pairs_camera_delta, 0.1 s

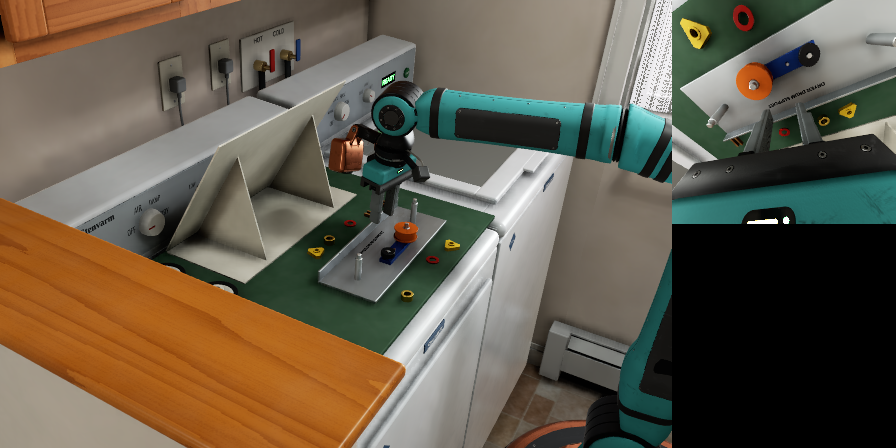R 91 -22 1345, -10 82 56, -66 37 -66, 33. Camera 743, 3 -86 -51

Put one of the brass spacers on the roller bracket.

position x=-36 y=-2 z=-1 rotation rx=+7.1 ry=-8.6 rz=+5.2
